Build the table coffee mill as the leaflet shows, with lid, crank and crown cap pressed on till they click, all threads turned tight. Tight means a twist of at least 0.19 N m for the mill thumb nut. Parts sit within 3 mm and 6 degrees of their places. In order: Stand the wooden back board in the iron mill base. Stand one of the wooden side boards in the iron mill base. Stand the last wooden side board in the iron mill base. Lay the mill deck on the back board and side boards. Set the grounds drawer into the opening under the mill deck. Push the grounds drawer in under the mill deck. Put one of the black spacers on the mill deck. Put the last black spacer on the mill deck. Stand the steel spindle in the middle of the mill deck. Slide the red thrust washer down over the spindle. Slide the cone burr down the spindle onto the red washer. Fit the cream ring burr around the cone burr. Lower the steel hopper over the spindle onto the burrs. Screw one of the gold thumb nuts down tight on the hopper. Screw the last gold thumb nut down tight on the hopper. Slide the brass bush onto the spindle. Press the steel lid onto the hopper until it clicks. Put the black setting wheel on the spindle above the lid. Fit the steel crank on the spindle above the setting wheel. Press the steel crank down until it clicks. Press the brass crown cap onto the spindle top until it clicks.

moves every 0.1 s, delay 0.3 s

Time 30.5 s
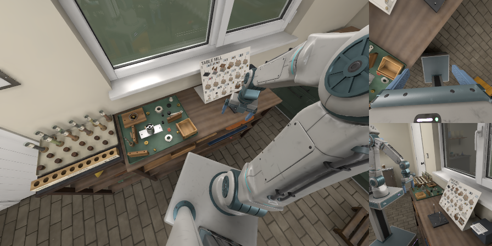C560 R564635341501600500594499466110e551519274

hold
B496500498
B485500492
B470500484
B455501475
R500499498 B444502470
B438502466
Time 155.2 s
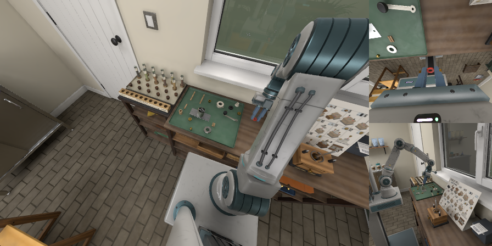C560 R592639337482589458592500460019e561532304

R565500472
R565500472
R565501472
R566501472
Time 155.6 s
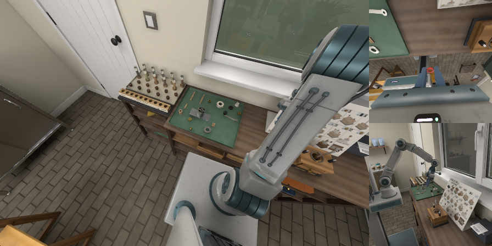C560 R621636324482589458592500460019e573535303

R565500472e537523501
R561500474
R555500477
R547500480500499499500
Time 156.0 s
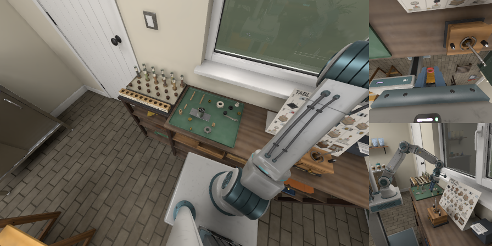C560 R647636313482589458592500460019e587542303

R539500483
R529500488
R520500492
R512500495
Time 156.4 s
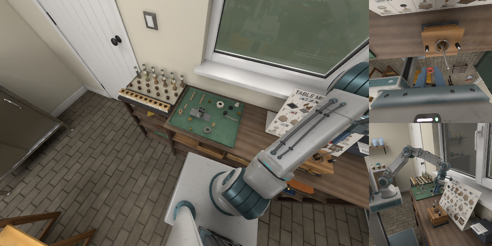C560 R670636303482589458592500460019e602552302

hold
hold
hold
R500500500
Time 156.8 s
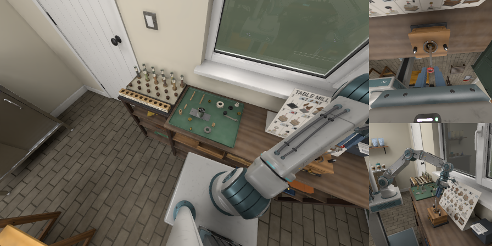C560 R679636299482589458592500461019e608557301

hold
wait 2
R498501496
R496502492
R496502490
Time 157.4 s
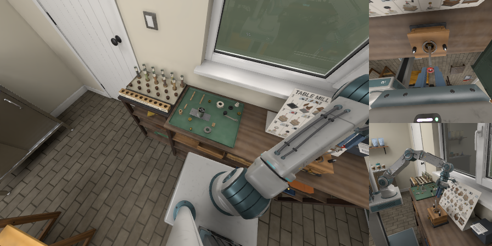C560 R680636299482589458592500461019e608557300

R497503492
R498506495
R499509498
R500512499
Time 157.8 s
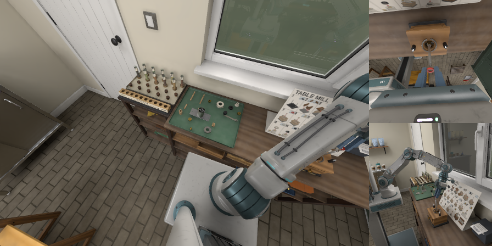C560 R679637296483589458592499461019e608556300

R500514500
R500512500
R500509500
R500505500
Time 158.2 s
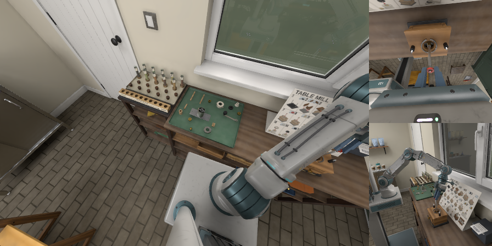C560 R678641295482589458592500461019e608556300

hold
hold
hold
R500507500
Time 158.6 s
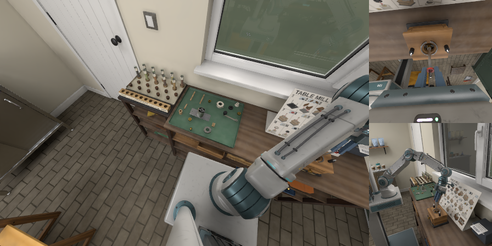C560 R678644295482589458592500461019e609558300

R500515500
R500525500
R501531500
R500532500
R500529500
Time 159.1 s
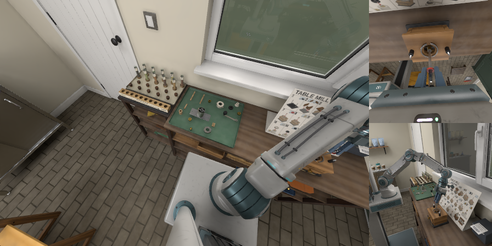C560 R678648295482589458592500461019e609559301

R500523500
R500518500
R500513500
R500511500
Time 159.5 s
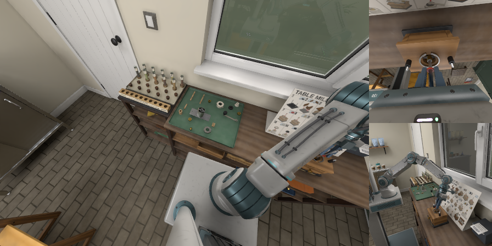C560 R678660295482589458592500461019e613564303

R500510500
R501508500
R501505500
hold
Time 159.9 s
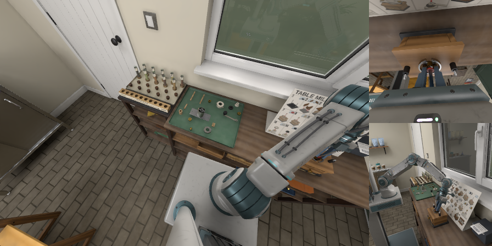C560 R678666295482589458592500461019e614567303

hold
R501502500500500499510
R501502500500500499509
hold
hold
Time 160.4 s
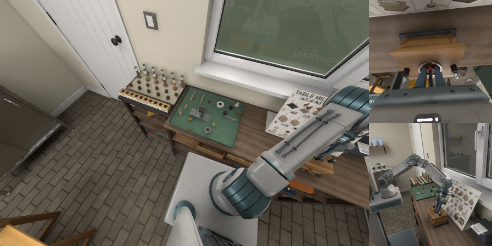C560 R678667295482589458592500461019e615569304

R501497500
R500488500
R500475500
R500462500
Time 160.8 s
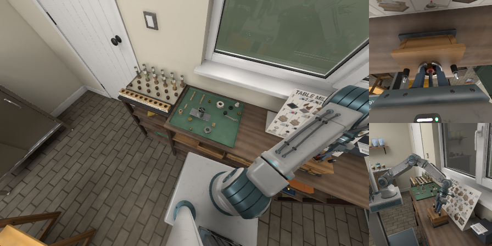C560 R678667295483589458592499461028e615569304

R500456500
R500454500
R499457500e489483496
R499462501e491486497
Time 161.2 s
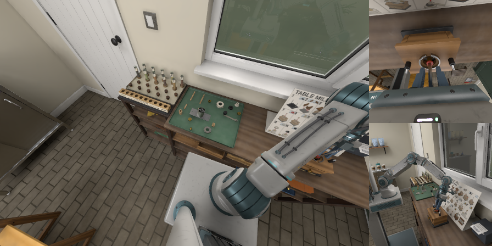C560 R678659295483589458592499461028e612564302

R496468505501500500500e490486497
R491473510502500500500e488485498
R482474520503500499500
R475473530505500498500
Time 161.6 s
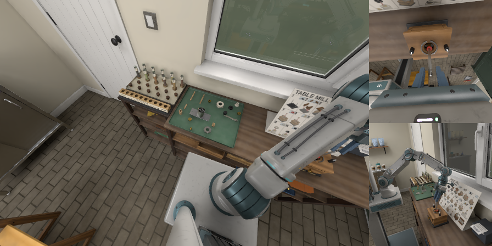C560 R678641295483589458592499461028e608556300

R467475540507500497500
R461482546509499497500
R458491552510499497500
R457496553510499496500
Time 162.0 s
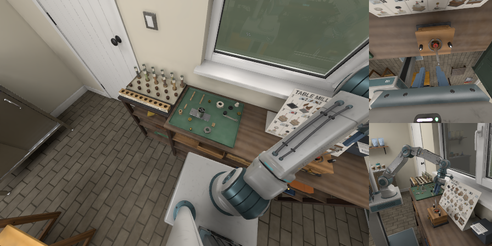C560 R672630303485591462592499461028e600549300

R456499554511499496500
R456500554511499496500
R456501554512499496500
R457501554512499495500
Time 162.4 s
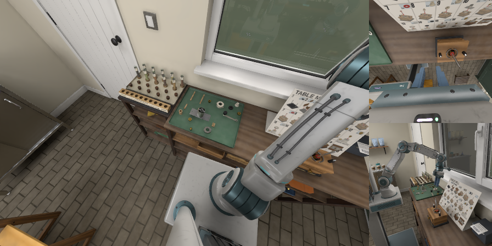C560 R656625323490596474592499462028e587539300

R456500553512499495500
R456500553512499495500
R457500554513499496500
R457500554513499496500
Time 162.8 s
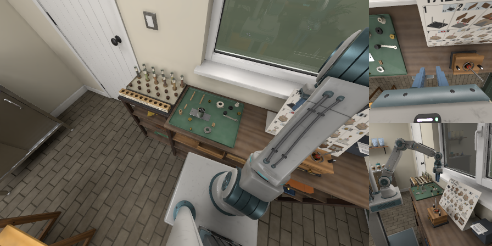C560 R638626345497599490593499464028e576534299

R458506553513499495500
R459515552514499495500
R465530545514499495500
R473544537513499495500e491511519
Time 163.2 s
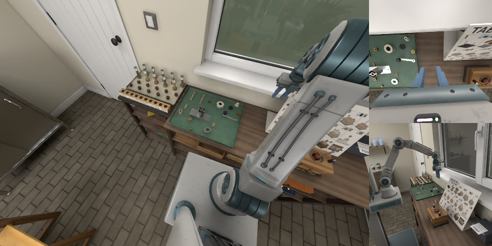C560 R620626366503600507594500465028e567531300

R480555527512499496500e498516524
R485561521511499496500
R489559516509499496500
R492554513507499497500
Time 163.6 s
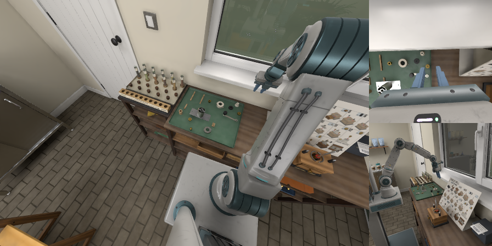C560 R605636385509596525594500466028e561533305

R493545511506499498500
R495537508505499498500
R496528506504500499500
R496520504
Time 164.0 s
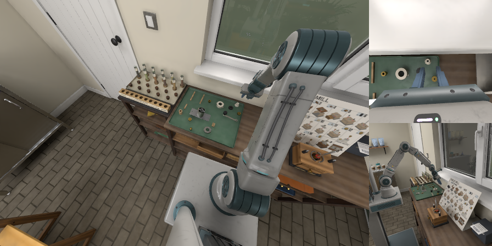C560 R599659393513592538595500468028e564542315

R498512502501500500500
R499506501
hold
hold
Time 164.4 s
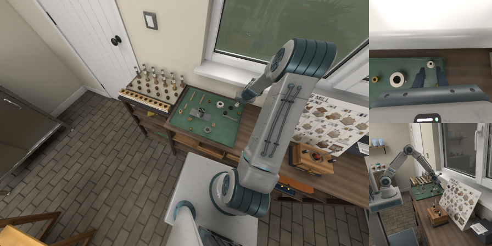C560 R597671396514589543595500468028e569548321

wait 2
R503506504500500499503
R505513509500499499500
R506521512
R506522511
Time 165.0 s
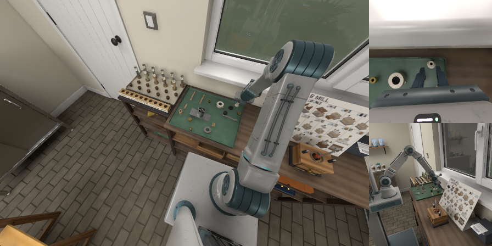C560 R597673396514589543595500468028e569549322

R504519509
R502514507
R501508504
hold
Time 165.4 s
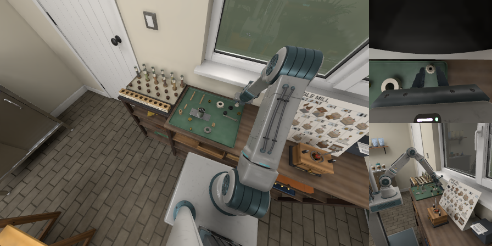C560 R599680400514589543595500469028e571556326

hold
hold
hold
R500500500500500500469
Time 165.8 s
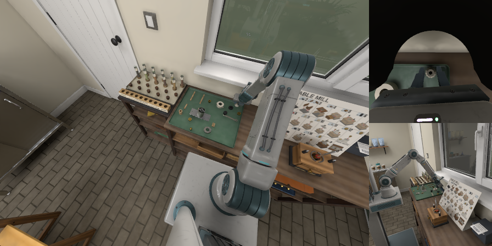C560 R600684402514589543595500469031e573559329

hold
hold
hold
hold
hold
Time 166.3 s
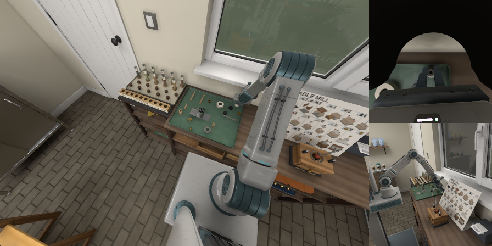C560 R600684402514589543595500469016e573559329

R500495499
R499487499
R497480496
R494479492
R491484487
R489491483
R487496481
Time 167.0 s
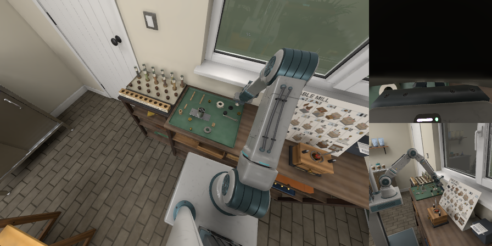C560 R599679402514589543595500469016e571556327

R486499480
R486500479
R486501479500501501500
R486504479
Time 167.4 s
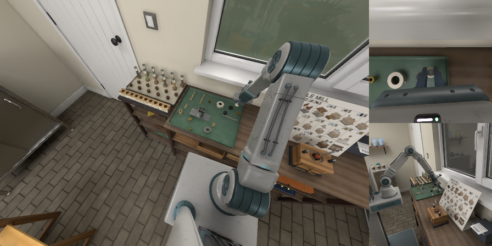C560 R595675395515589543595499469016e569550322

R486507480
R489511484
R493513489
R497514494
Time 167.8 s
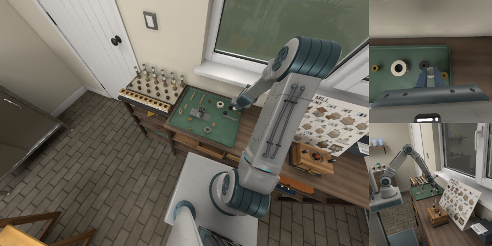C560 R589675387514589543595500468016e568546319

R498512498
R499510499
R500509500
R500507500
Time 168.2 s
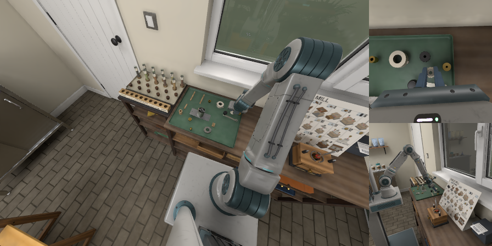C560 R586680382514589543595501468016e570548320

hold
hold
R500501500500500500519
R500500500
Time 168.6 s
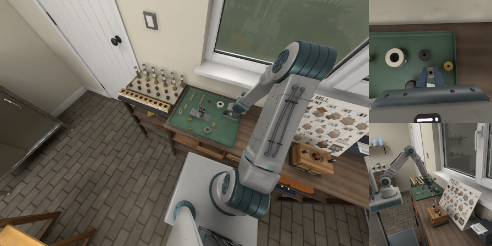C560 R586684382514589543595501468016e572550322

hold
R500498499
R500492499
R500484500499499500500
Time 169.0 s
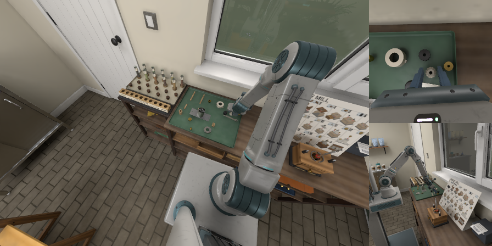C560 R586684382514589543595500468035e571550322

R499480500496494501500
R497480499491487502500
R497481498485478503500
R496481497480472503500
